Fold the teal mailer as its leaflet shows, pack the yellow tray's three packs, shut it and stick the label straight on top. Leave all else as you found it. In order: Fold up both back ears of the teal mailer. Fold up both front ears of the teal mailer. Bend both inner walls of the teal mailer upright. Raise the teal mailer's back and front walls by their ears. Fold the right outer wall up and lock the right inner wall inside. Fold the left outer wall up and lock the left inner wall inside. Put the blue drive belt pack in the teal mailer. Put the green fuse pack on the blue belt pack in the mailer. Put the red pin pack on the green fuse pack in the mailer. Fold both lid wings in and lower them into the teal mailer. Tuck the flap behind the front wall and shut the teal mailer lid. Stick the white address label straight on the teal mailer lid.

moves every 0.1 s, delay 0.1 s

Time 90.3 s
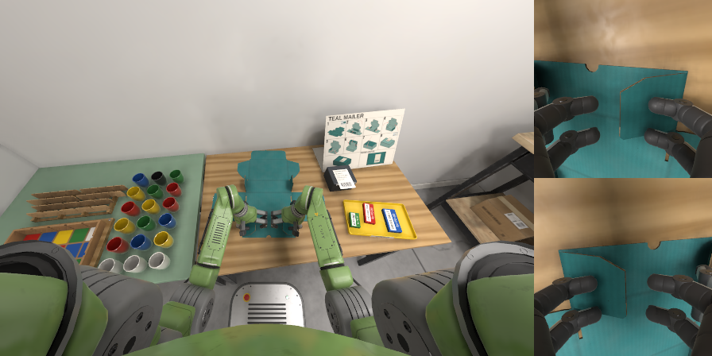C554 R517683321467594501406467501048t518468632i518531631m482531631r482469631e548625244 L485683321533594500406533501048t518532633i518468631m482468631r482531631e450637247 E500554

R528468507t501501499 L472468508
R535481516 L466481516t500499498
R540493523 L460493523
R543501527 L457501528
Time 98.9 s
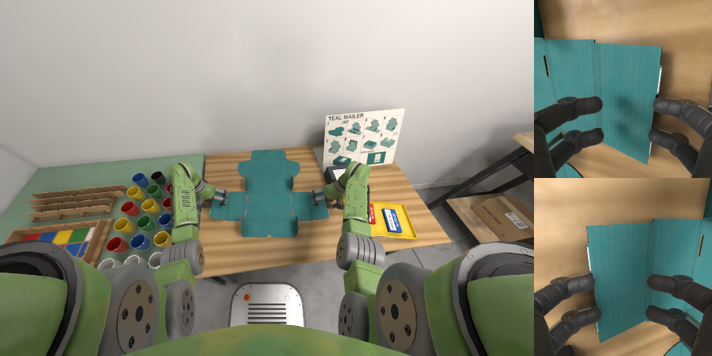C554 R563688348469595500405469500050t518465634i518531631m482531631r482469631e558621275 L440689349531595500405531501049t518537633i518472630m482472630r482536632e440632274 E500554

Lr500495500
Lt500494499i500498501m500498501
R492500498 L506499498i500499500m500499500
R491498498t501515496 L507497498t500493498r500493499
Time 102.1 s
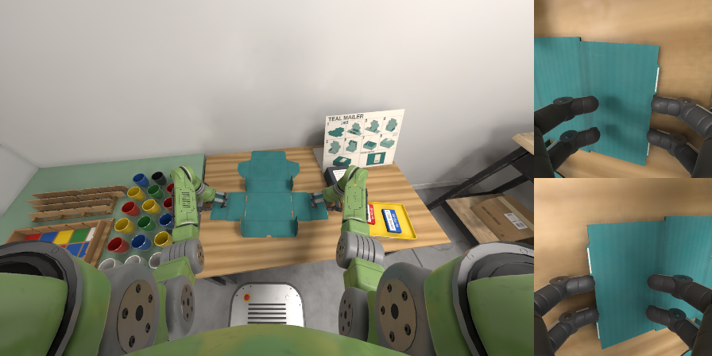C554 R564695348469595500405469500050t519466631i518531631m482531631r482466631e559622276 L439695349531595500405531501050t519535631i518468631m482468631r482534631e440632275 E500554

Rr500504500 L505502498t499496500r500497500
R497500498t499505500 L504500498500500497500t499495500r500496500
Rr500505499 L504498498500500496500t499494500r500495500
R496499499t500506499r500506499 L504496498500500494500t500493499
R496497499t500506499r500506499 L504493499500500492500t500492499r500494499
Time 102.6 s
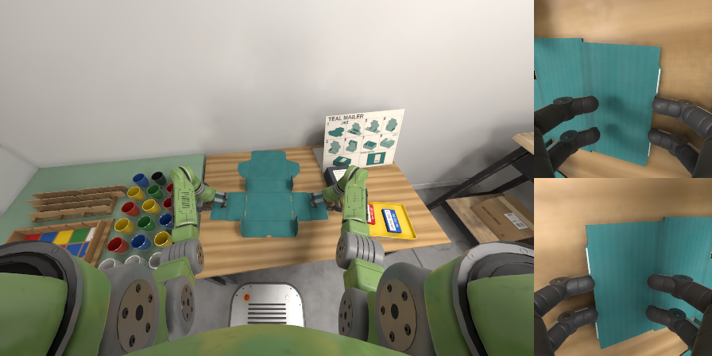C554 R564694348468595500405468500050t518466631i518531631m482531631r482465631e559622275 L439694348534594500406534500051t518536632i518468631m482468631r482535631e439632274 E500554

R495495498r500507499 L503491499500500491500r500493499
R495494498t500507499 L504490498500500491500t500491498r500492498
R494493498r500508499 L505490498500500492500t500490499r500492498
R493492498t500507499 L506490498500500493500
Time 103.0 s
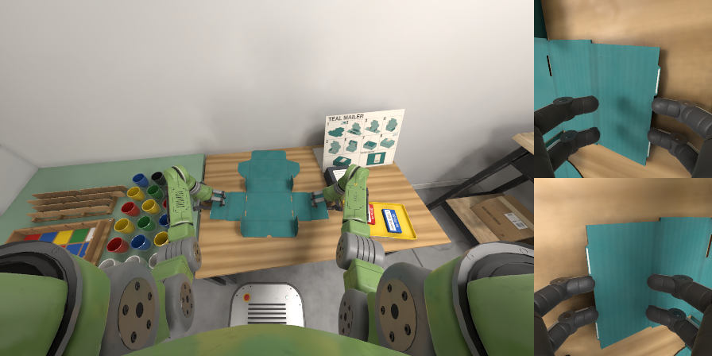C555 R564692348468595501405468500049t518466631i518531631m482531631r482466631e559622275 L439691348542591500409542500050t518535632i518468631m482468631r482534631e438631275 E500554

R492492498t500507500r500508499 L508490498t501491499r500493498
R491491498t501508500r500508499 L510490498500500497500t501491500r500493498
R490492498r500508499 L512491498
R489493498r500508499 L512493497499500500500
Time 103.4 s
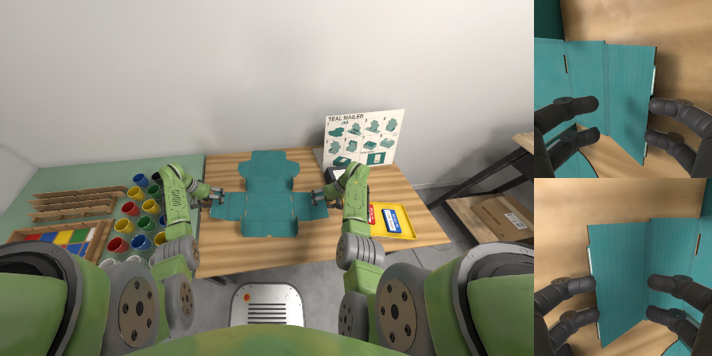C554 R563688348469595501405469500048t518467631i518531631m482531631r482467631e559621275 L440686349546589500411546501047t518532631i518468631m482468631r482530630e437631276 E500554

R489496497 L512496497r500498500
R490498497t500506500 L510499498499500500500r500504501
Rt499499500r500503500 L504499499t500501500r500505501
Rt499495499r500498500 Lt500506500
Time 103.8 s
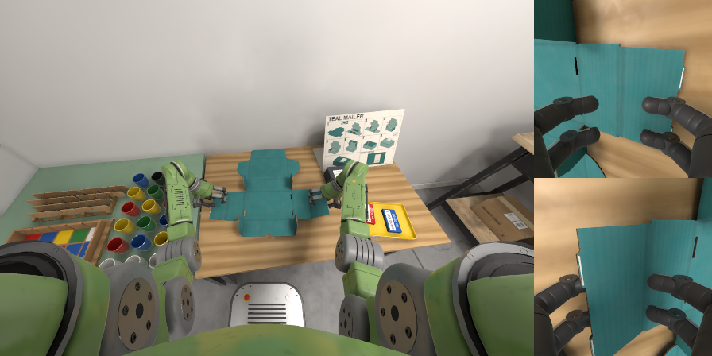C554 R559686348468595500405468500041t519474631i518531631m482531631r482474630e557621273 L443684348545589499411545501040t519525631i518468631m482468631r482527629e438630275 E500554

Rr500496500
Rr500495500
Rr500496501 L500499499
Rt500499500r500496500
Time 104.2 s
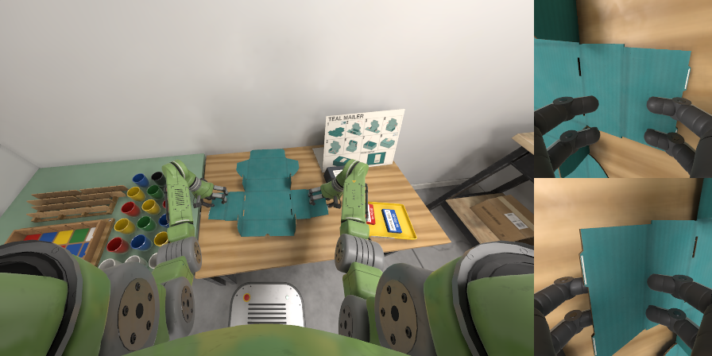C554 R559685348468595500405468500046t518469630i518531631m482531631r482471630e557621273 L443683348545589499411545501046t519531631i518468631m482468631r482531630e439631275 E500554

R500501500r500497500 L499500500
R501503500r500499500 L497501499500500502500
R501506499 L494501499500500503500
R501510498r500501500 L492502499501500505500
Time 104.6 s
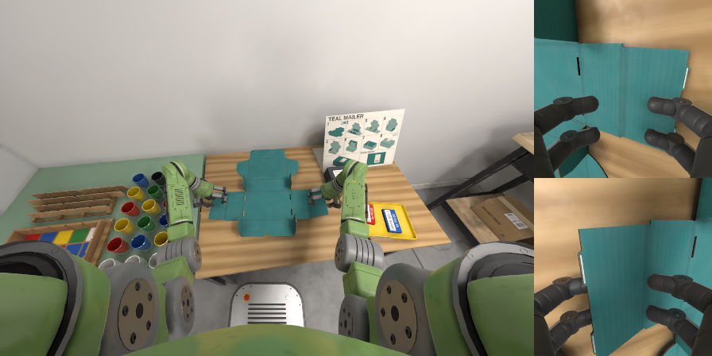C555 R559686348468595500405468500047t518468630i518531631m482531631r482468630e558621274 L443684348545590499410545501046t519531631i518468631m482468631r482531630e438630275 E500554

R502512498 L491503499501500505500
R503510499t501500500 L491505499500500505500
R502510499 L491506499500500505500
R502509499 L492506499500500504500
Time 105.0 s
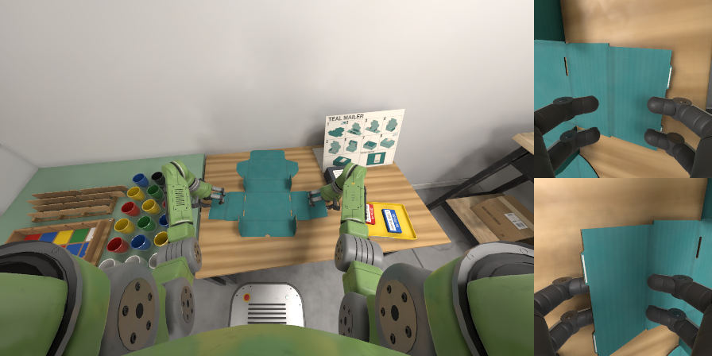C554 R560691348467595500405467500047t518468630i518531631m482531631r482468630e558622274 L439685348538592500408538501046t519531631i518468631m482468631r482531630e438631275 E500554

R502508499 L494505499500500504500
R502505500t499500500 L495504499500500503500
R501503499 L497503499500500502500
hold
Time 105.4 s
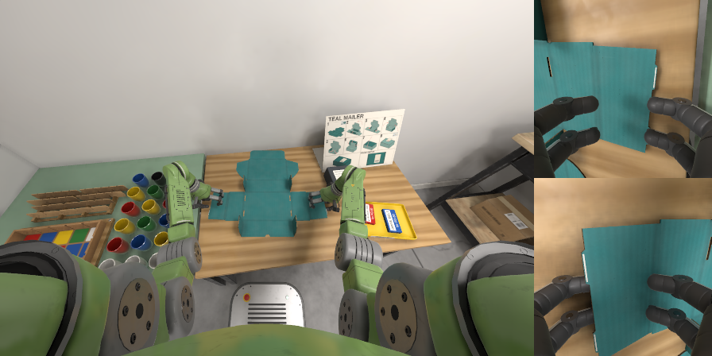C555 R561694348468595500405468500047t519468630i518531631m482531631r482468630e558623275 L436688348533594500406533501046t519531631i518468631m482468631r482531630e439631275 E500554

hold
hold
R503500500 L500502500
R505500500 L499505500
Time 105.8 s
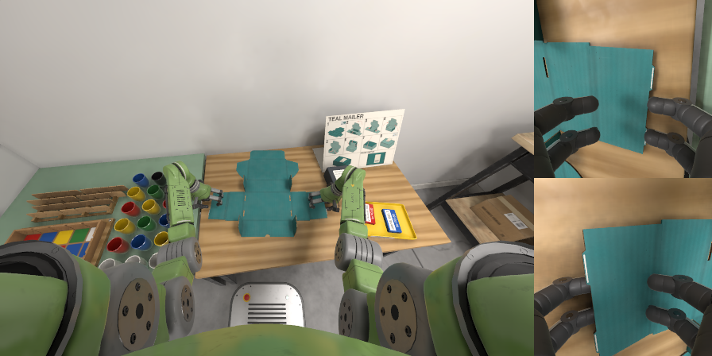C554 R561695348468595500405468500047t518469630i518531631m482531631r482468630e558623275 L435688348533595500405533501046t519531631i518468631m482468631r482531630e439631275 E500554

R507499501t501500501 L498509500
R508498501t501499501 L498511500500499500500
R506496501 L499510500
R503494500 L501508499
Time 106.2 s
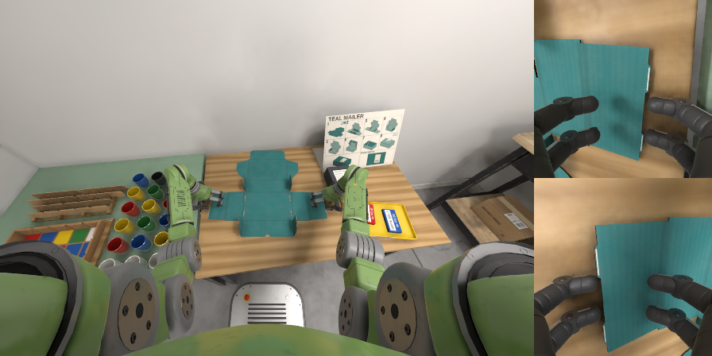C555 R564694348468595500405468500047t519468631i518531631m482531631r482468630e559623276 L435693349533594500406533500046t519531631i518468631m482468631r482531630e438631275 E500554

R501493499 L502506499
R499494498 L503504499
R497497499 L505502499t500501500
R495499500 L508502499t500501500
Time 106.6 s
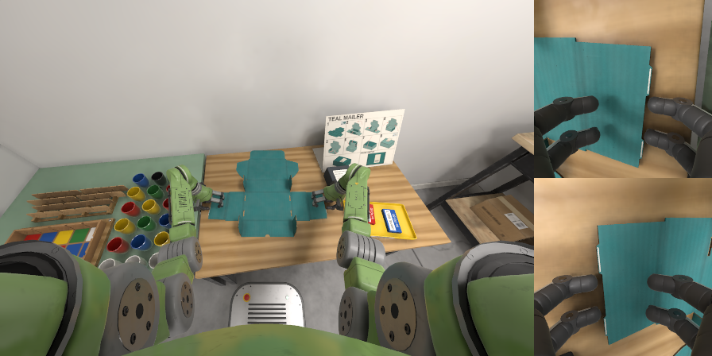C554 R564692348468595500405468500047t519468631i518531631m482531631r482468630e560622276 L435695349532595500405532500047t519531631i518468631m482468631r482531630e438632276 E500554

R495499500 L509502499t499500499
R496499499 L508502498
Rt499502499 L507501498
Lr500498501
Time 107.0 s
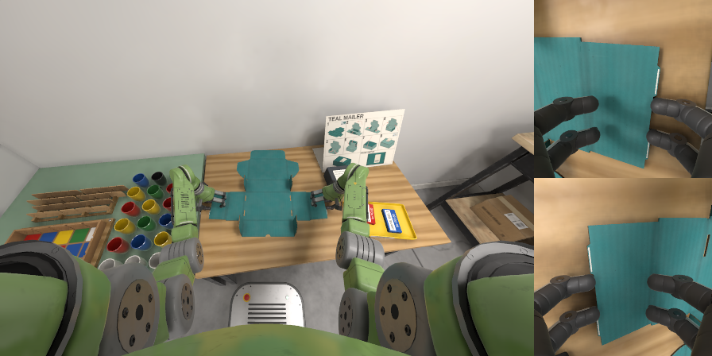C554 R563692348468595500405468500050t519466632i518531631m482531631r482467631e559622275 L438695349531595500405531500050t518534631i518468631m482468631r482533630e439632275 E500554

L504500498t500496499
R497500499t500505499r500503500 L503499498t500495499
L503498498r500496500
Rt500506498r500504500 L504496498t501494499r500495500
L504495498
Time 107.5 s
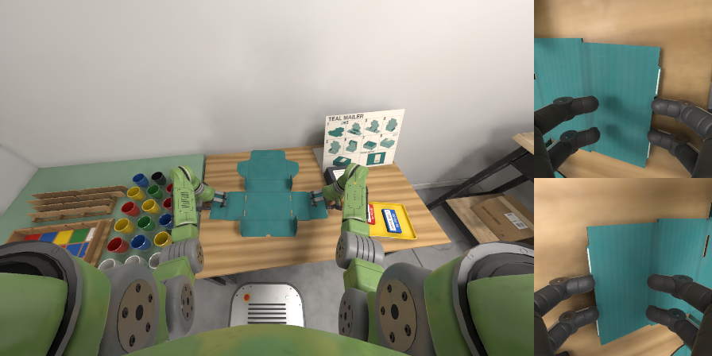C555 R563692348468595500405468500050t518466631i518531631m482531631r482466631e559622275 L438694349532595500405532500050t518535631i518468631m482468631r482534631e440632275 E500554

Rt500507498r500505499 L504494498t501493498r500494500
L505492499t500493498
Rt500507498 L506491499t500492498
Rt500508498 L507491498500500499500r500494499
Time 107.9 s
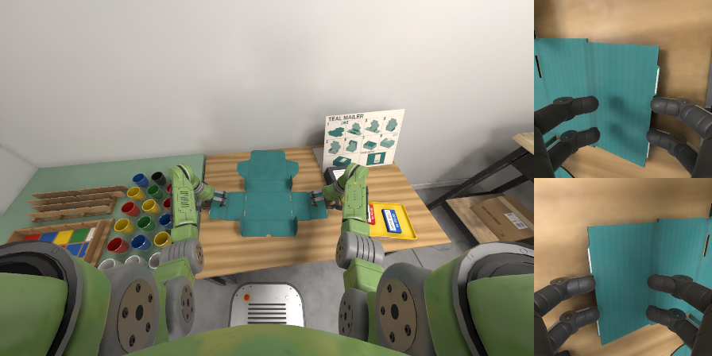C554 R563691349469595500405469500049t518466631i518531631m482531631r482467631e559622275 L438692349532595500405532500049t519534631i518468631m482468631r482533631e440632274 E500554

R496500499r500505500 L507492498
L508493498
Rr500505500 L508494498
R495500499t501508498 L508496498t500494500
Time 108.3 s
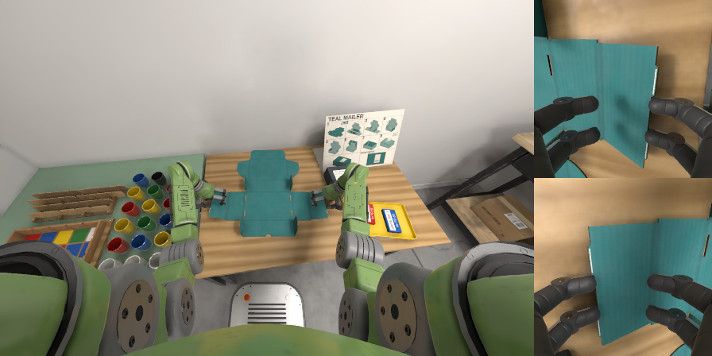C554 R563691349469595500405469500048t518467631i518531631m482531631r482468631e559622276 L439688349531595501405531500047t519532630i518468631m482468631r482531630e440631274 E500554

L507498498
L506500498
R495501498r500505499
Rt500508499 Lt499494501r500497501
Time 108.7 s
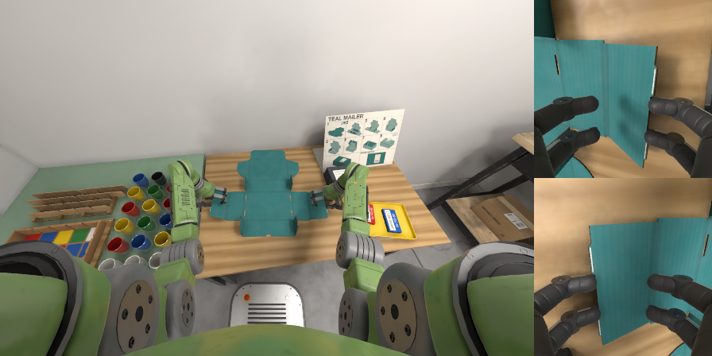C554 R563691349469595501405469500048t519468631i518531631m482531631r482468631e559622276 L440686349531595501405531500047t519531630i518468631m482468631r482531630e440631275 E500554

hold
Rt500508499
L504504498
Rt499508499 L503505498r500497500
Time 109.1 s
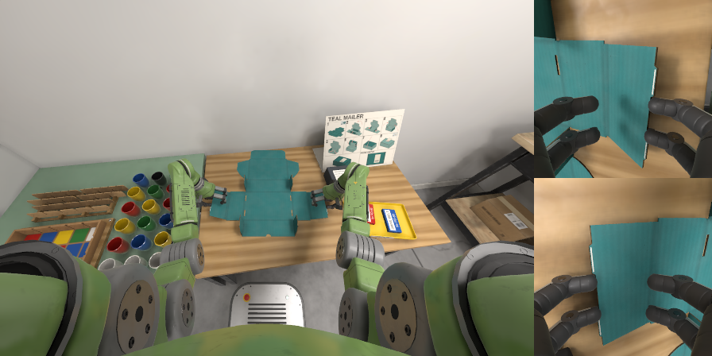C554 R563691349469595501405469500047t519468631i518531631m482531631r482469631e559622276 L440686349531595501405531500047t518532631i518468631m482468631r482531631e440631275 E500554

R495501498 L502507498
R496501498t499508500 L501508498t500494500
R497501499 L500508498
R498500499 L499507498r500498500
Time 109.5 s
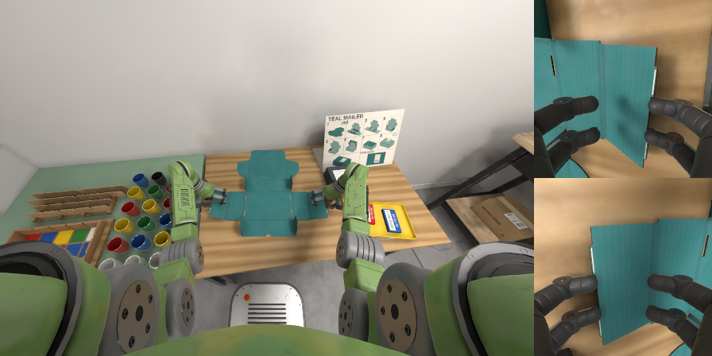C554 R563691349469595500405469500047t518469631i518531631m482531631r482469630e559622276 L439687349531595500405531500047t518532632i518468631m482468631r482531631e440631275 E500554

R498500499 L499505498r500498499
R500499499r500502499 L498503498t501496500r500499499
R502499499t500505499r500501500 L497502498
R503500499r500498500 L495502499
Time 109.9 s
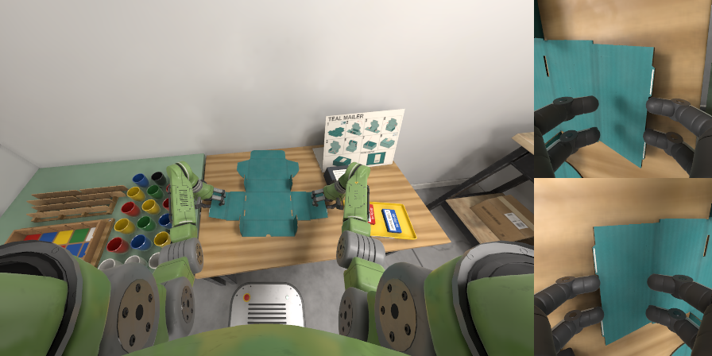C555 R564691348468595500405468500044t518471632i518531631m482531631r482472630e559622276 L438689349532595500405532500045t518529632i518468631m482468631r482529631e439631275 E500554

R504503499t500501500r500496501 L495504499t500499500r500502500
R504505499t500499500 L496507499
R502507498t500496500 L498509499t500503499
R500508498t500495499 L500510499t500504499
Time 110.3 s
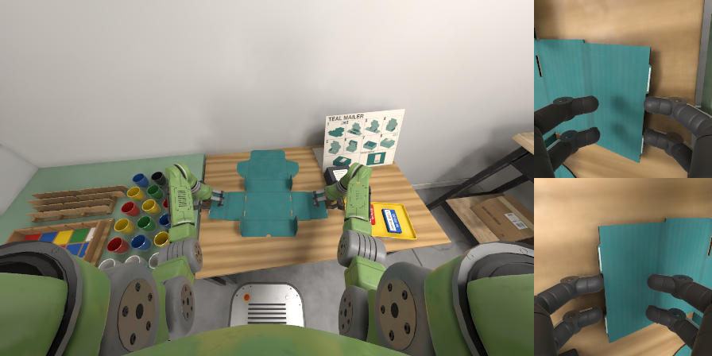C555 R566692349468595500405468500041t518474631i518531631m482531631r482470630e560622276 L436691349533595500405533500043t519527632i518468631m482468631r482530630e439632275 E500554

R499506499 L500508499
R499504500 L500505499t500502499
Rt500499500
Rt500498501 L501502499
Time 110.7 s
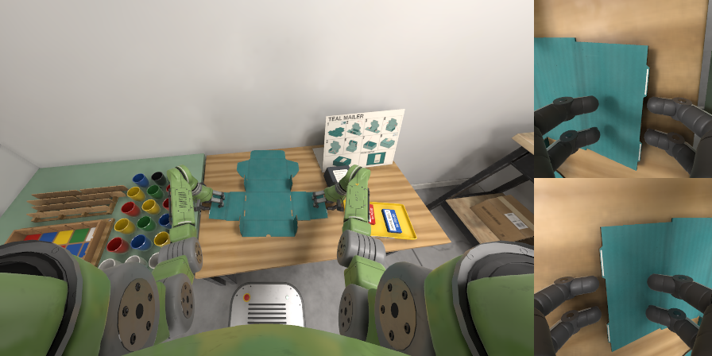C554 R565695349468595500405468501046t518470630i518531631m482531631r482469631e560623277 L436695349532595500405532500046t519530630i518468631m482468631r482531630e439632275 E500554

hold
hold
R499499499t501498501 L500499499t499501501
R499496499 L500497498t499502501
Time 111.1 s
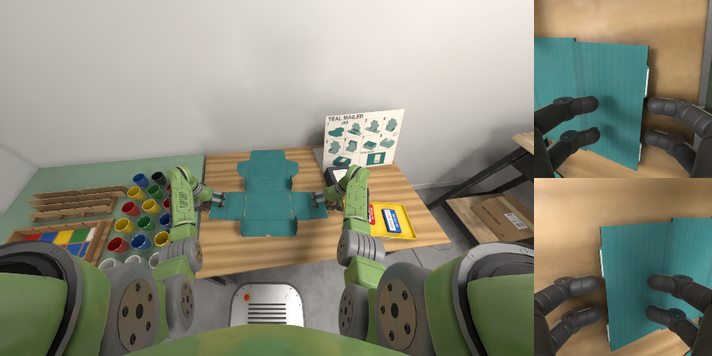C554 R565695349468595500405468501046t518469630i518531631m482531631r482469631e560623277 L436695349532595500405532500046t519531630i518468631m482468631r482531630e439632276 E500554

R498494500500499501500 L502495499
R496493500 L503494499t501500500
R494495499t499501499 L505496498t501499500
R493498499 L506499498
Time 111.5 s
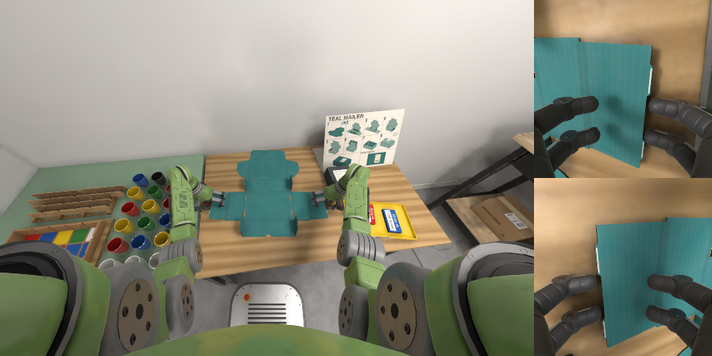C555 R564693349468595500405468500048t519468631i518531631m482531631r482469631e560622276 L437693349532595500405532500048t518532631i518468631m482468631r482531630e439632275 E500554

R494500499 L506499499
R494500499 L506499500
R495499499r500502500 L505497500r500498500
R495497499t500504500r500503500 L505495500t499496499
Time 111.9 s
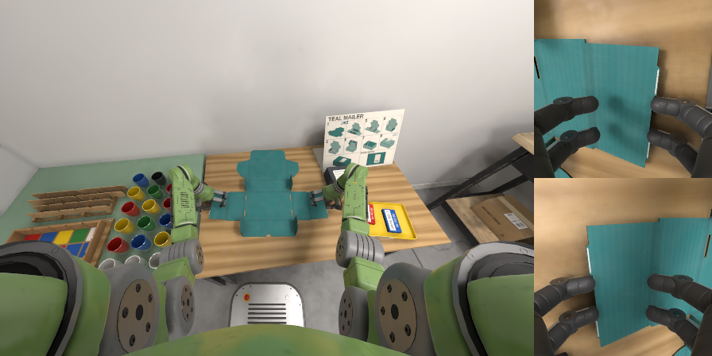C554 R563692349468595500405468500050t518466631i518531631m482531631r482466631e559622276 L438693349532595500405532500050t519534631i518468631m482468631r482534631e440632274 E500554

R495495499r500504500 L505493499r500496500
R494492498t501506499r500505499 L506491498t499494498r500495500
R493490498t501507499r500506499 L507490498r500494500
R492489498t501507498 L508489499t500493498
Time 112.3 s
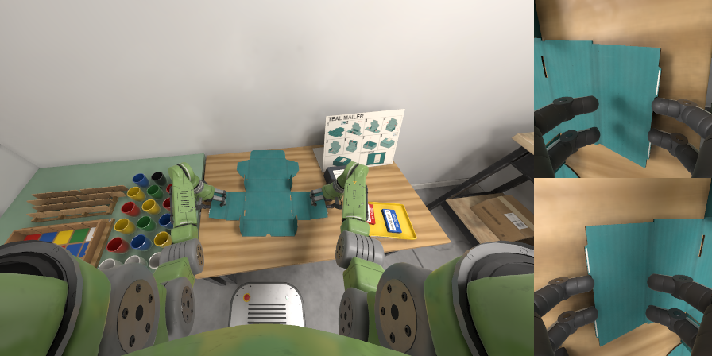C555 R562690349468595500405468500050t518465631i518531631m482531631r482465631e559622275 L439690349532595501405532500050t518535631i518468631m482468631r482534631e440632274 E500554

R490490498t500507498r500506499 L510489499r500494500
R489490498r500506500 L512489499t500493498
R487490498t500506499 L513490498r500495500
R486491498e496495498 L514491498t501493499r500495500e502501500
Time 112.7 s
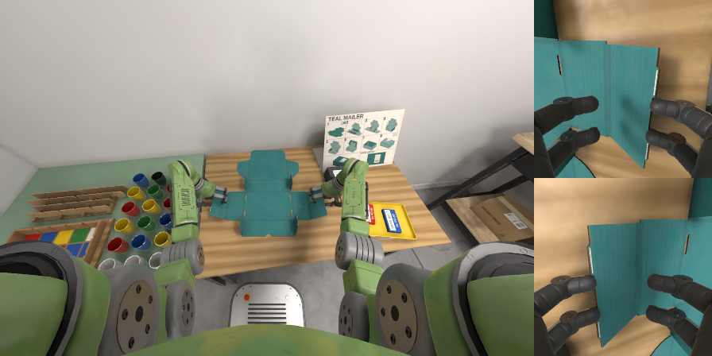C554 R560685349469595500405469499048t519468630i518531631m482531631r482468630e558621275 L441684349531595501405531500049t518533630i518468631m482468631r482532630e441631274 E500554

R486493498t500505500 L514493498e504501500
R487496498 L513495498e503500500
R490499498 L510498498r500499502e502500500
R493501498t499502501r500500502 L507501498t500498500r500501502e501501500
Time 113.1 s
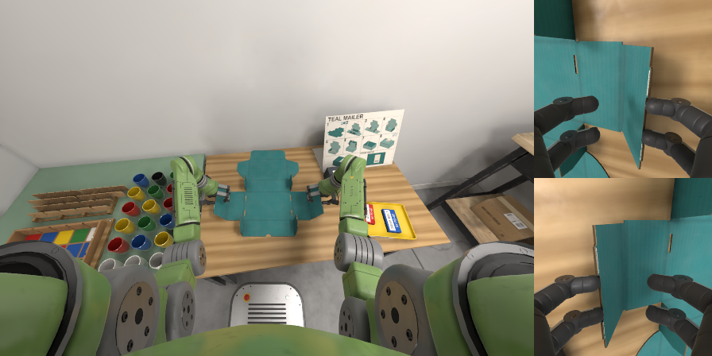C554 R556681349469595500405469500044t519471630i518531631m482531631r482472629e556619274 L445681349531595501405531500044t519528629i518468631m482468631r482528629e442631274 E500554

Rt499500501r500498502 Lt500500501r500502502e501501500
Rr500498502 Lt500501502r500502501
Rt500499500r500497500 Lt500502501r500503500
R500498499t500498500 Lt500502501
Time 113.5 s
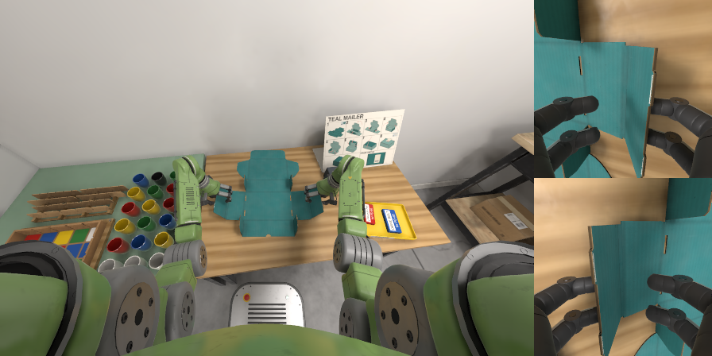C555 R554681349468595500405468500044t518472630i518531631m482531631r482471631e556619273 L447681349532595500405532500043t519528630i518468631m482468631r482529631e442632273 E500554

Lt500502501
Rt500498501
Lt500501501
R500500499
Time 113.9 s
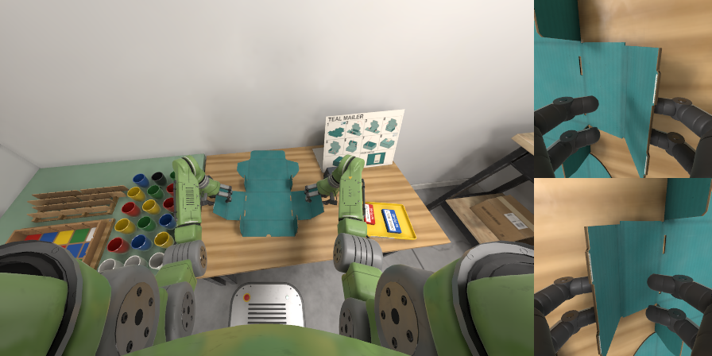C554 R554681349467595500405467500046t518469631i518531631m482531631r482469631e556619274 L447681349533595500405533500046t519531632i518468631m482468631r482531631e442632274 E500554

R500504499500500497500 L500503500500500503500t499501500
R501508500500500494500 L500507500500500506500
R500513500500500489500 L500513499500500511500
R500517500501500484500 L501517499500500516500r500499499
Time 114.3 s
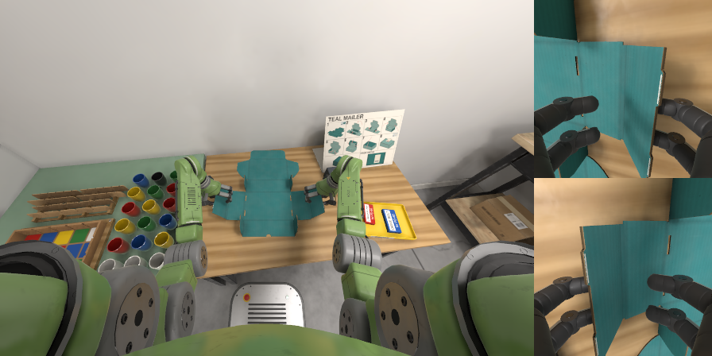C555 R554683349471596500404471500047t518468631i518531631m482531631r482468631e555620274 L447683349529596500404529500048t518532632i518468631m482468631r482532631e443632273 E500554

R498519499501500478500 L502519499500500522500t501499499
R496518499500500474500t501500500 L504518499500500527500
R494515499500500471500 L506515500500500530500
R494511499501500470500t500500499r500501499 L507511500501500530500
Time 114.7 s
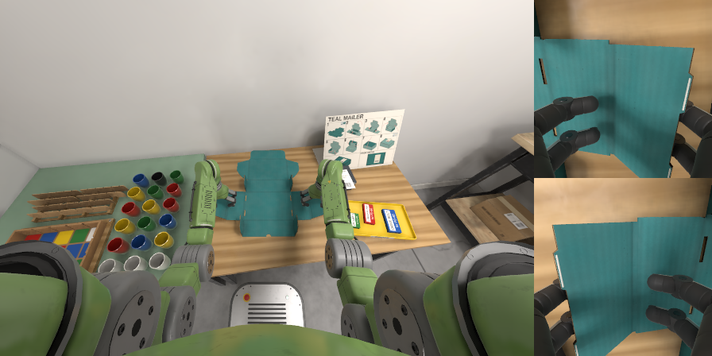C555 R554691349501600499400501500047t518468632i518531631m482531631r482468631e550622272 L447691349499600499400499500047t519532631i518468631m482468631r482532630e449633272 E500554

R492507499501500473500 L508506499501500526500
R489502499501500479500 L510501499500500520500
R486497499500500488500r500502500 L513497499500500512500t499500499
R484494498500500497500 L516495499500500503500
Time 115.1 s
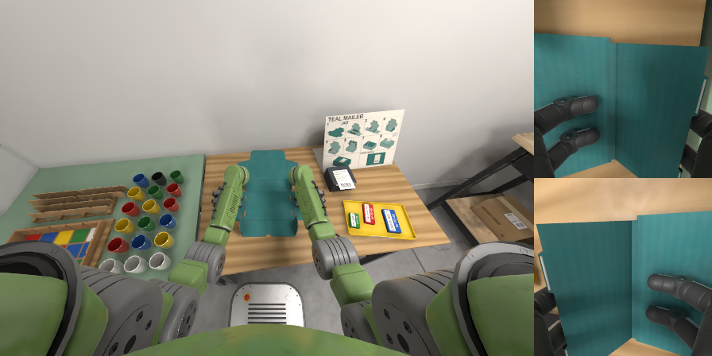C554 R552693349540592501408540500048t518468631i518531631m482531631r482468630e541623274 L449693349460592500408460500048t519532631i518468631m482468631r482532630e457633274 E500554

R483494498500500506500t500501499 L518494499500500494500t499499499
R482494499500500513500r500503500 L519494499500500488500r500498500
R484496499499500514500t500503499 L516495499500500486500
R487497499499500512500 L512497499500500488500t500497500r500497500
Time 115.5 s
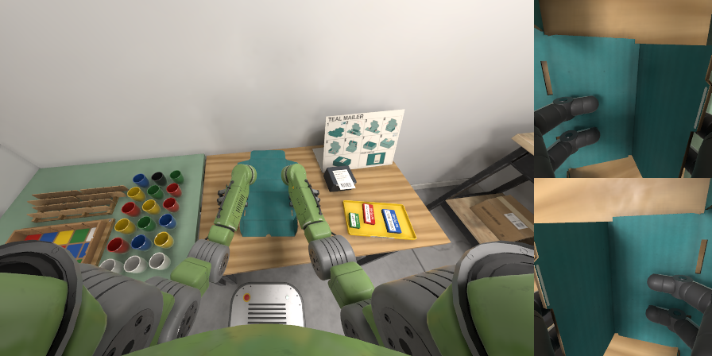C555 R546691349533594501406533500049t518467631i518531631m482531631r482467631e541623274 L456691349467594501406467500049t518533630i518468631m482468631r482533631e457633274 E500554

R493498499500500507500r500504499 L506498499500500493500r500496500
L502499499
R499499499t500503500 Lt501497499r500496499
Lt501497499
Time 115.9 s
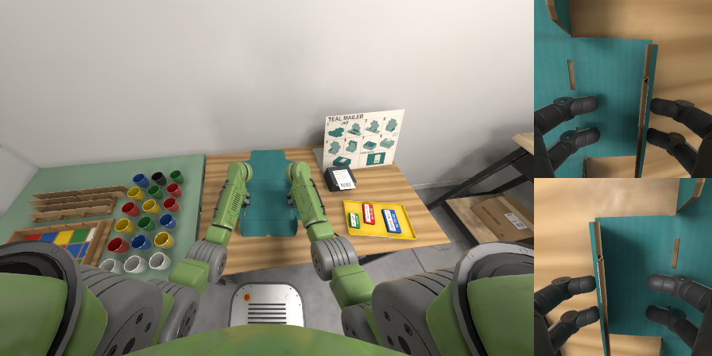C554 R542691349523597501403523500048t518468630i518531631m482531631r482468631e542623273 L459691349477597501403477500048t518533631i518468631m482468631r482532631e456633273 E500554

hold
Rr500503499
Lt500497499
R501500499500500502500 L499500499500500498500r500497499
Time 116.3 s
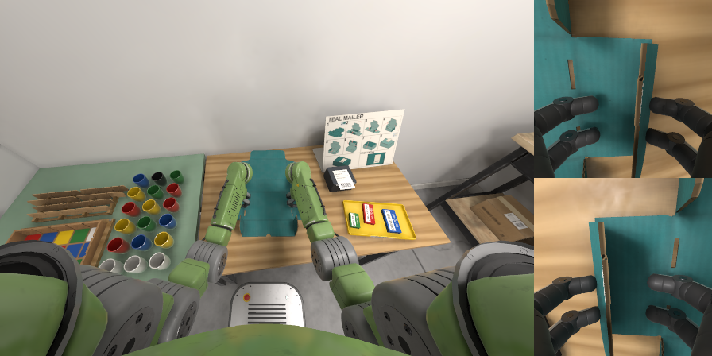C555 R542691349523597501403523500047t518468631i518531631m482531631r482469631e542623273 L459691349477597501403477500048t519532631i518468631m482468631r482531631e456633273 E500554

R505501499500500507500 L495501499500500493500
R510501499499500512500 L490501499500500488500
R515502499499500517500 L485502499500500483500t500497500r500498499
R514503499500500520500t501501500 L486503499500500480500t500498500
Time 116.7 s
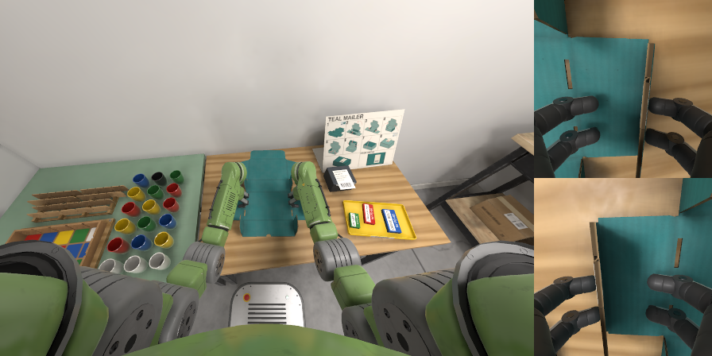C555 R544691349514599500401514500046t518469631i518531631m482531631r482469630e544623272 L457691349486599501401486500046t519531630i518468631m482468631r482531630e454633273 E500554

R508503499500500519500 L492503498500500481500t500499501
R501499499500500516500r500501500 L499499499500500484500t500500501
R496491499500500513500 L504492499500500487500t500501501r500501500
R493485499500500510500t500500501r500500501 L507485499500500490500
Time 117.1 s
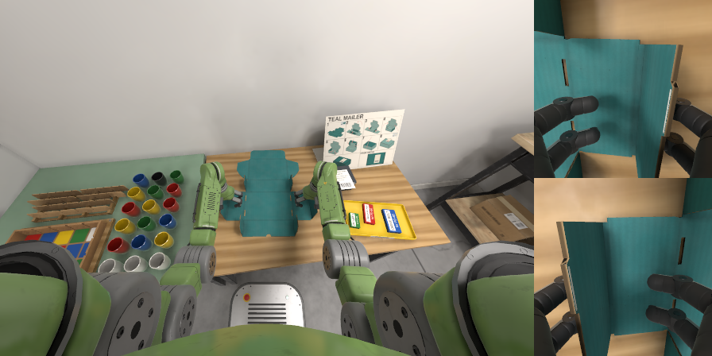C554 R547692349487599500401487500046t519470631i518531631m482531631r482470630e550624272 L455692349513599500401513500045t519530631i518468631m482468631r482530630e448634272 E500554

R491480499500500509500 L509480499500500492500
R488478499500500508500t500499500 L511478499500500492500
R485477498500500507500 L515477499500500493500t500499500
R482478498500500506500r500501499 L519477499500500494500r500500501
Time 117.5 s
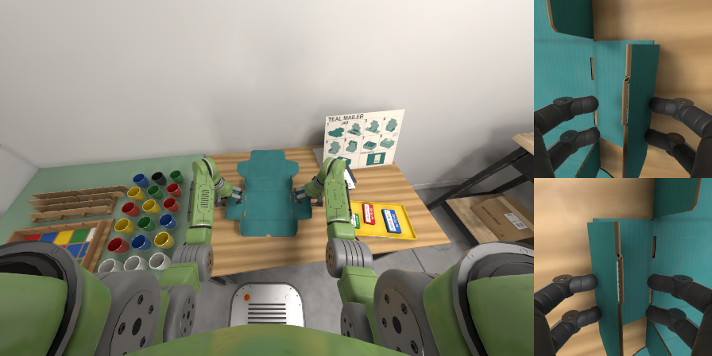C555 R543684349474596500404474500048t519468632i518531631m482531631r482469631e551622272 L458684349526597500403526500048t519533632i518468631m482468631r482531630e447633272 E500554

R478480499500500504500t499502500r500501499 L523479499500500496500
R474482499500500502500 L525482499500500497500
R472486499e493494501 L527486499t500497500e503500502
R476491499t499502500e496496501 L524491500e507497503
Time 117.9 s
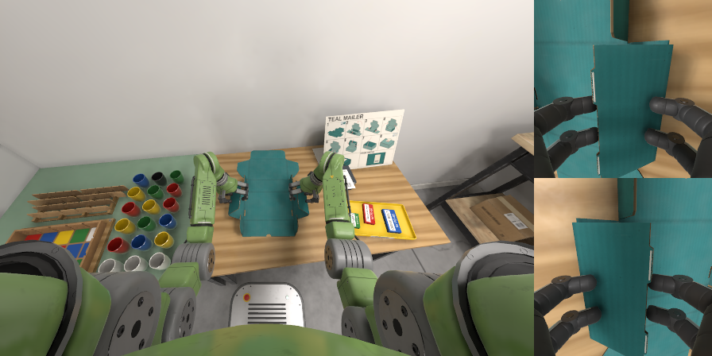C554 R534676349468595501405468500048t519467632i518531631m482531631r482469630e550621272 L467676349532595500405532500048t519533632i518468631m482468631r482531631e448632273 E500554

R488496499e497498502 L512496500e504498502
R505501499e500501501 L495502499e499499500
R523506499500500500500t500501501e507500501 L477505499500499501500e497501499
R534505499500500498500 L466505499500499502500
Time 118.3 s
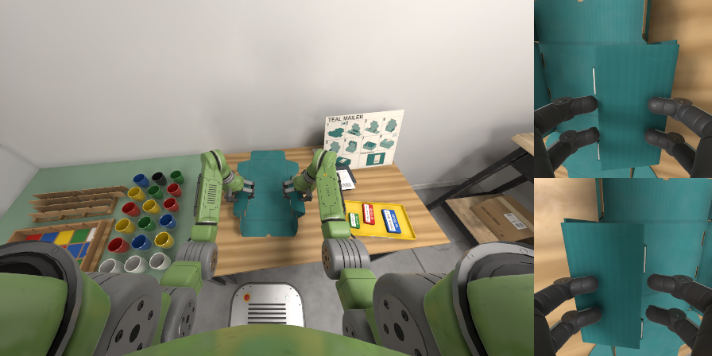C554 R529674349468595500405468500047t518469631i518531631m482531631r482469630e548620272 L472674349532595500405532500047t519531632i518468631m482468631r482531631e450632274 E500554

R536500499500500496500t500500501 L464500499500500504500
R530490499500500493500 L469490499500500507500
R521475499500500490500t501500500 L479474499500500510500t499500500
R512465499500500489500t501500499 L488465498500500511500t500501499
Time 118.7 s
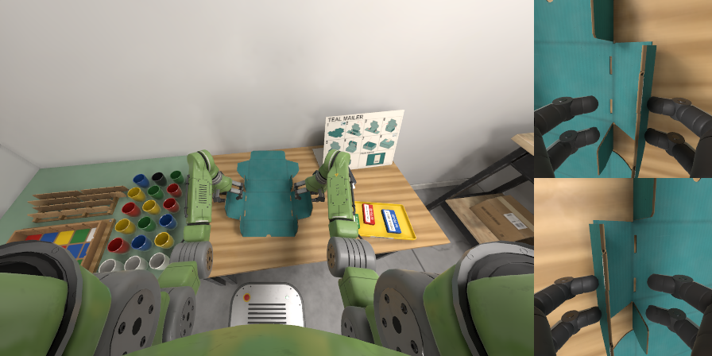C555 R543674349473596500404473499046t518469632i518531631m482531631r482469630e551619272 L458674349527596500404527500046t519530632i518468631m482468631r482531631e447631274 E500554

R506466500500500491500t501500498 L495467499500500509500
R502475499500500494500 L498476499500500506500
R501488499 L499487500
hold
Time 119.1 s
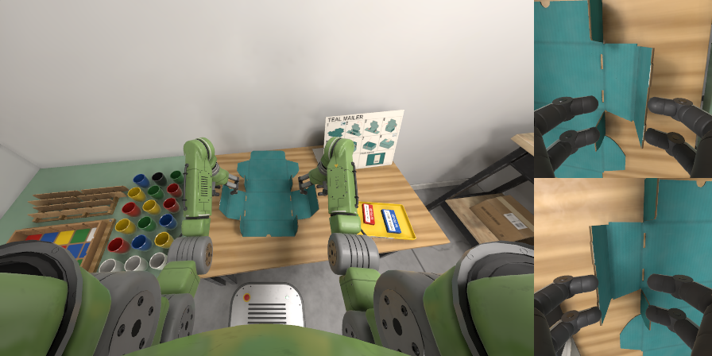C554 R547661349485599500401485500046t519469631i518531631m482531631r482469630e550613273 L454661349515599501401515499047t519531631i518468631m482468631r482531631e448625276 E500554

R500499500
hold
Lt500501501i500499501m500499501r500501501
Lt500508508i500492508m500492508r500508508
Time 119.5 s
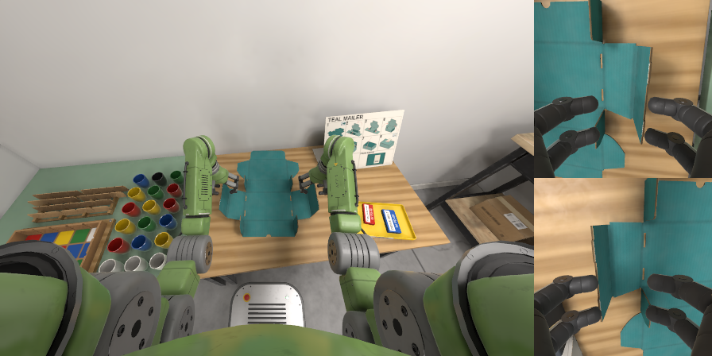C555 R547661349486599500401486500046t519469631i518531631m482531631r482469630e550613273 L454661349514599500401514500047t519531631i518468631m482468631r482531631e448624276 E500554

Lt500519514i500477515m500477515r500523515
Lt500534515i500466515m500466515r500535515
Lt500531509i500471509m500471509r500530509
Lt500522502i500480502m500480502r500520502
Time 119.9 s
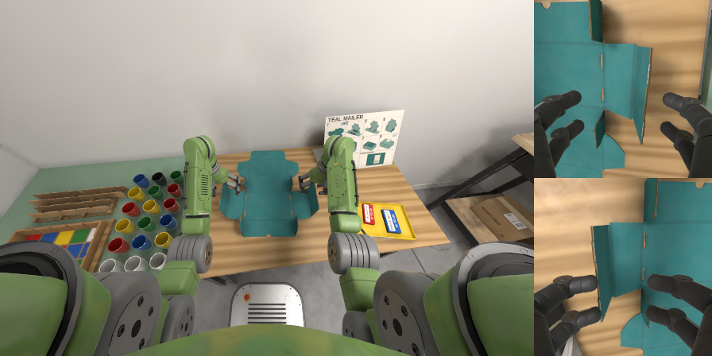C555 R547661349486599500401486500046t519469631i518531631m482531631r482469630e550613273 L454661349514599500401514500111t519563648i518436647m482436647r482565647e448624276 E500554

Lt500511498i500490499m500490499r500509499
hold
hold
Rt500499501i500501501m500501501r500499501 Lt500501500
